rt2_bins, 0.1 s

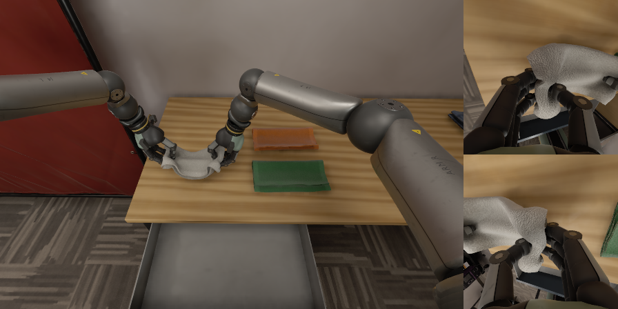R 612 42 873, 0 32 -95, 0 -95 -32, 8, tips 0 -18 145, 23 1 145, 0 8 148, -23 2 146. L 620 234 873, -1 -32 -95, 0 -95 32, 9, tips 0 18 145, 23 1 145, 0 -9 148, -23 1 145. Base. Head 0 49. Camera 136 2 1443, 66 0 -75, 0 -100 0

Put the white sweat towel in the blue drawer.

0 117 124 131 128 128 128 254 128 128 128 128 128 128 128 128 128 128 128 128 116 125 131 127 127 128 254 128 128 128 128 128 128 128 128 128 128 128 128 128 128 128 128 128
